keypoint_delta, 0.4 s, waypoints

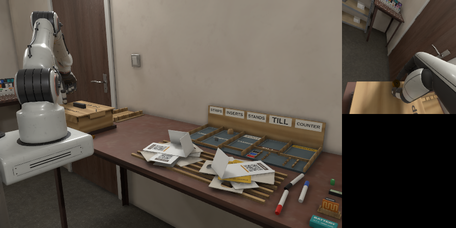R -672 320 1635, 0 100 1, -33 -1 94, 14, tips 21 42 177, 22 91 178, 9 64 98, -14 59 87, -31 58 79. Base. Camera 470, 0 25 97, 100 2 0

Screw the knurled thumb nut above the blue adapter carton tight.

R499500500498500510505500490t482508500i519493500m500500499r500500498l501500500 B500500500
